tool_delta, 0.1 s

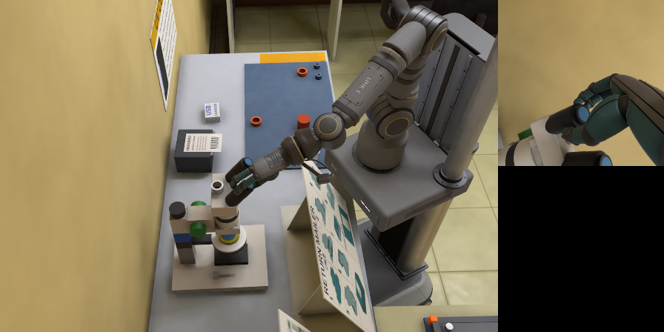R -32 868 671, -58 81 0, -70 -50 -50, 34, tips 11 16 104, 19 62 106, 3 62 105. Base. Camera 1225, -2 76 64, 100 3 0

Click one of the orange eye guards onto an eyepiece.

R500499500500500500509t501495500i499505500m500505500 B500500500
